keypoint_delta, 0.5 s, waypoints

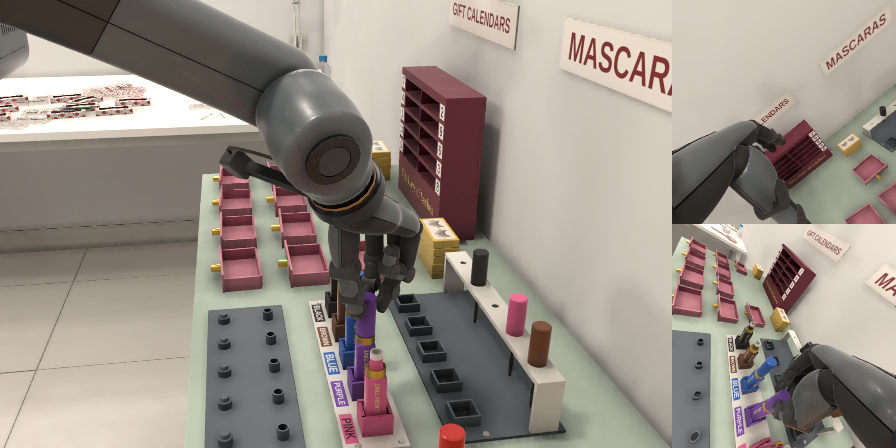R 29 335 599, -1 100 0, 59 1 81, 10, tips 16 33 123, 25 60 124, 6 60 124, -14 43 56. L -26 57 1043, 0 100 0, -99 0 -12, 96, tips 17 13 122, 29 -106 123, 6 -107 125, -18 -107 121. Base. Camera 448, 0 39 92, 100 0 0

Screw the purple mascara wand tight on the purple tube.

R499501500501501518500500488t501512496i500494498m500494498r500500500 L501501500 B500500500
